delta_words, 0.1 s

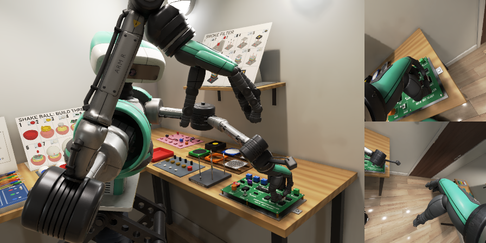R 54 102 471, 0 100 -1, 100 0 6, 96, tips 15 -12 123, 21 106 124, 4 106 125, -13 107 122, -28 104 102. L 274 446 787, 3 100 2, -78 3 -62, 6, tips 18 -31 107, 19 -61 108, 7 -44 64, -10 -42 57, -22 -41 52. Base. Camera 486, -2 21 98, 100 9 0

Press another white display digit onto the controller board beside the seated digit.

R right 0 L down 1 tipnear 1 tipleft 1 close 6t500497498i500504499m500500500r500500500l501500500 B500500500
